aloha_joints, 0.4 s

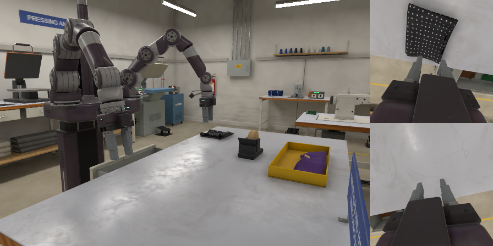R joints 16 34 32 65 5 38 -20, 563 -317 965, 20 0 -98, 0 -100 0, 44. L joints 29 40 4 103 -1 30 -24, 436 400 953, 5 4 -100, 8 -100 -3, 46. Torso joints 750. Base. Camera 1143 -802 1195, -57 80 -19, 81 58 0
[0.510, 0.700, 0.072, 1.790, -0.014, 0.516, -0.420, 0.48, 0.276, 0.599, 0.551, 1.142, 0.095, 0.658, -0.343, 0.47, 0.750, 0.000, 0.000, 0.000]

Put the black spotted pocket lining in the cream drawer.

[0.579, 0.861, 0.023, 1.558, -0.013, 0.603, -0.498, 0.48, 0.276, 0.599, 0.551, 1.142, 0.094, 0.658, -0.342, 0.47, 0.750, 0.000, 0.000, 0.000]
